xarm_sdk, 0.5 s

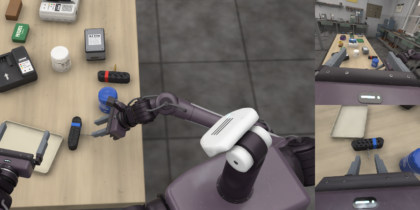R 578 150 71, 39 63 -67, 85 -53 0, 36. L 472 378 363, 80 -59 -7, -59 -80 4, 110. Camera -302 397 1572, 49 -26 -83, -42 -91 4
right.set_servo_cartesian([578.3, 149.7, 71.0, -179.9, -48.1, 57.9])
right.set_gripper_position(282)
left.set_servo_cartesian([471.7, 377.8, 363.4, 149.0, -85.3, -5.5])
left.set_gripper_position(850)

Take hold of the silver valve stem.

right.set_servo_cartesian([592.9, 169.0, 40.3, -179.8, -48.0, 58.9])
left.set_servo_cartesian([471.9, 378.0, 363.2, 149.7, -85.3, -6.2])
